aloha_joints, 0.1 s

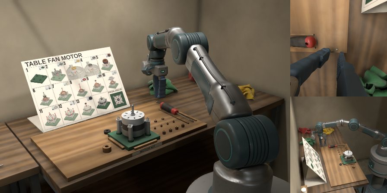R joints 18 60 42 0 81 86, 725 -231 50, -7 2 -100, 97 -24 -7, 26. Torso joints 52. Base. Camera -441 611 579, 78 -51 -35, -56 -83 -2
[0.319, 1.055, 0.737, -0.005, 1.418, 1.496, 0.29, 0.052, 0.000, 0.000, 0.000]

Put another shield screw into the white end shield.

[0.327, 1.063, 0.724, 0.019, 1.425, 1.780, 0.29, 0.052, 0.000, 0.000, 0.000]
